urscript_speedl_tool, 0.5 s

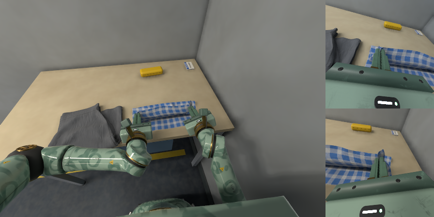R 131 446 347, -14 29 95, 91 -35 24, 2. L -110 443 306, -15 29 95, 99 0 16, 2. Base. Head -6 52. Camera 1317, 0 78 62, 100 0 0

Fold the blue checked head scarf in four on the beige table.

speedl(in_tool([0.071, 0.028, 0.042, -0.10, 0.22, -0.23]), a=5) # right
rq_move(255) # right
speedl(in_tool([0.076, 0.000, 0.042, -0.01, 0.24, 0.01]), a=5) # left
rq_move(255) # left
set_base([0.000, 0.000, 0.000])
set_head([0.00, 0.00])
